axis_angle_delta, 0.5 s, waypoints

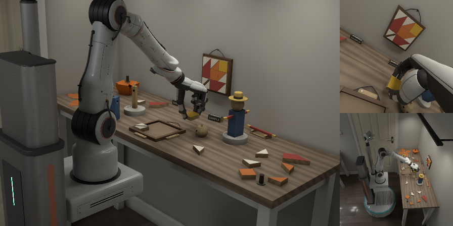R 645 107 877, 14 2 -99, 98 -13 14, 45, tips 21 33 177, 33 99 178, 9 99 178, -14 60 80, -31 60 73. Base. Camera -748 -1155 1499, 67 67 -32, 71 -70 3

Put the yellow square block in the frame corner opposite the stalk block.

position: -8.5 2.2 -2.7; rotation: -0.13 0.76 0.64 10.2; gripper: 3.0; thumb: 0.1 1.0 -0.2; index: 0.0 -0.5 -0.1; middle: 0.0 -0.5 -0.1; ring: 0.0 0.2 -0.1; little: 0.1 0.0 0.0
base: 0.0 0.0 0.0
